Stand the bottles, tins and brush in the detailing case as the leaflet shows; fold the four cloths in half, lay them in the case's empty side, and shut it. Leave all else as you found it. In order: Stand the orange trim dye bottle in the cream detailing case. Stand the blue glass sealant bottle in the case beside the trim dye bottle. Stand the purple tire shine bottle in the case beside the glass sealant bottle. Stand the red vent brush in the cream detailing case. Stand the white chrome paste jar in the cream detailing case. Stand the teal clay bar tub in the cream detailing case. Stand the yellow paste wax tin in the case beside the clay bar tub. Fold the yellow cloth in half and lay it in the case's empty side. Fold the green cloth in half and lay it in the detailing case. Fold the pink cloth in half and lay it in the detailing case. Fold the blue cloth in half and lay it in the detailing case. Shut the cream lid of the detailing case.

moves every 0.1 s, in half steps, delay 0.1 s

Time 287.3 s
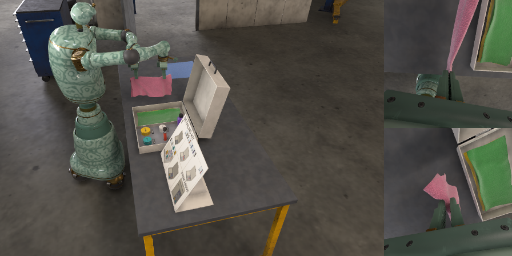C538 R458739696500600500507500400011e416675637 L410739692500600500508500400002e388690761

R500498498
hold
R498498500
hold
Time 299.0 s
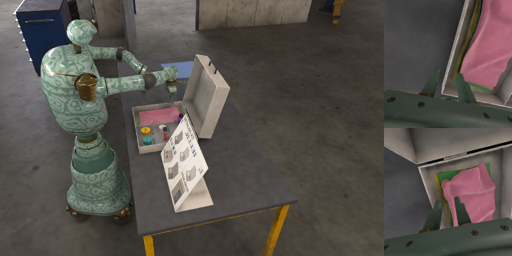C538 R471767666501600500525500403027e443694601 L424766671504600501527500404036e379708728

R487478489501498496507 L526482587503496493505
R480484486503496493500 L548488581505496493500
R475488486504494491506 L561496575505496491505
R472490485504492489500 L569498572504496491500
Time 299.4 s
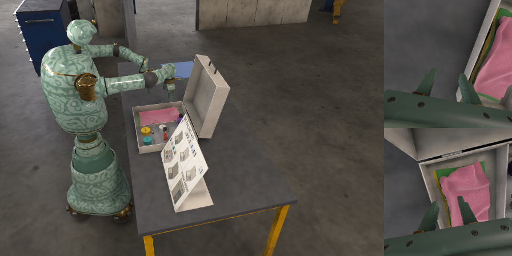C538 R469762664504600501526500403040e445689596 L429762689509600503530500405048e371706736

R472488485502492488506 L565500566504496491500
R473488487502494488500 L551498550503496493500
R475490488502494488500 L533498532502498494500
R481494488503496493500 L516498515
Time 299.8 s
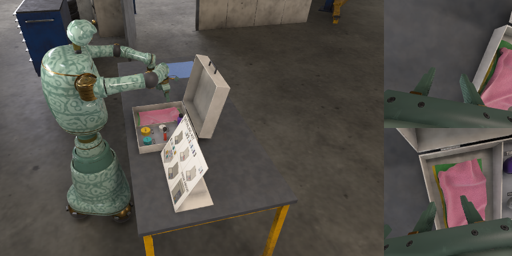C538 R462760661513599505532500405052e448685588 L443762704515599505533500406053e372707735

R488496493501498496500
R493498497 L499500497501500498500
R498498499500500500503 L499500497
hold
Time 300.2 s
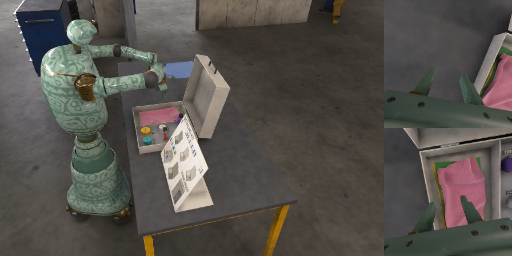C538 R460759659516599506533500406052e448684587 L444761705516599506533500406053e372707735

hold
hold
hold
B500502500
B501506499
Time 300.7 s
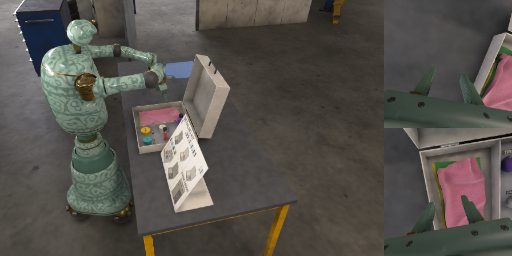C538 R460759659516599506533500406055e448684587 L444762705516599506533500406053e372707735

B502513499
B503520498
B504527497
B505533497
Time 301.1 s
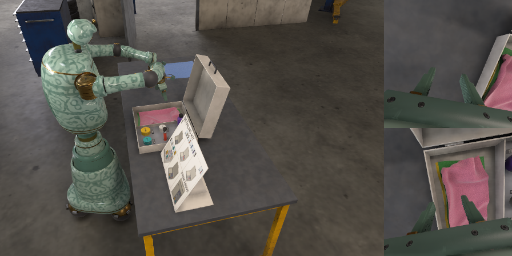C538 R459759665516599506533500405055e446684594 L443762710516599506533500405053e370707742

B506539497
B507545496
B508551495
B508555494
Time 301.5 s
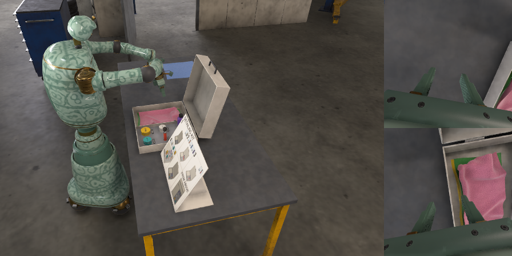C538 R455759680516599506532500405055e440684610 L439761726516599506532500405053e367707760

B508559494
B509563494
B510566494
B511568494
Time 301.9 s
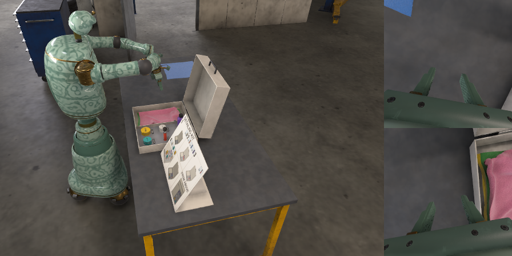C538 R449759700516599506530500405055e435684627 L435761745516599506530500405053e363707778

B511569494
B511571493
R498498499 B510571493
B510570493
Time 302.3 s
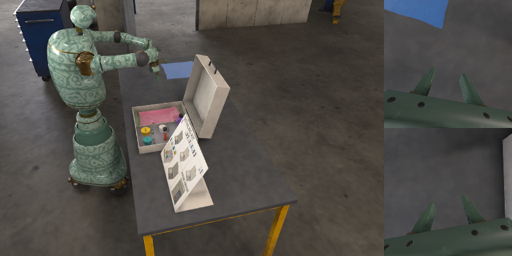C538 R443759726516599505528500404055e427684654 L430762772516599505528500404053e359707806

B510569494
B511567494
B510564494
B509561494
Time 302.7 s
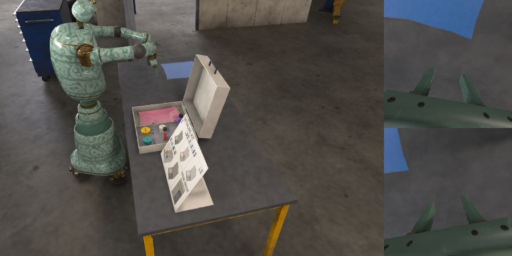C538 R437759753516599505527500404055e420684681 L424762799516599505527500404053e354707834

B508557494
B508553495
B508548496
B507542496
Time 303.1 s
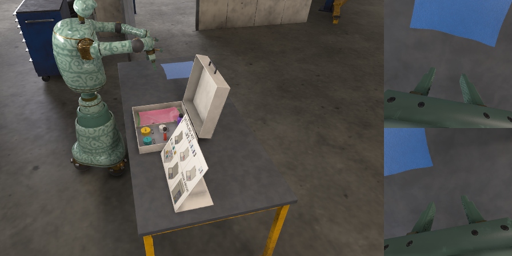C538 R432759777516599504525500403055e413684708 L420762824516599504525500403053e351707862

B505536496
B504530497
B503524498
B503517499
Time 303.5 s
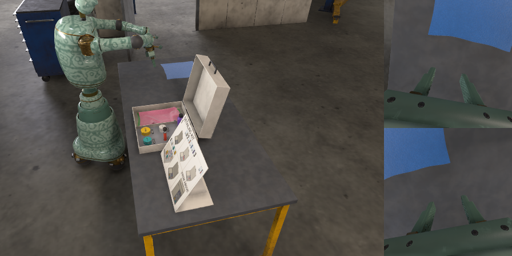C538 R430759789516599504524500403055e411684718 L418762836517599504524500403053e349707873

B502510499
hold
hold
hold
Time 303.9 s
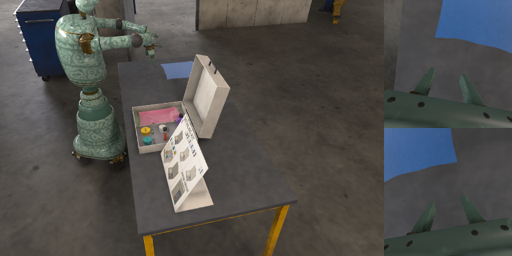C538 R429759793516599504524500403055e410684722 L418762840516599504524500403053e349707877

hold
hold
hold
hold
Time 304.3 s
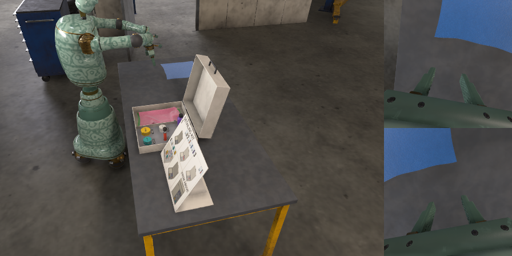C538 R429759793516599504524500403055e410684722 L418762840516599504524500403053e349707877

R510506503501500498500 L508506502501500498500
R521516506501500496500 L521514508501500496500
R540532511502500492500 L540528511502500492500
R557542518503498490500 L556538516503500490500
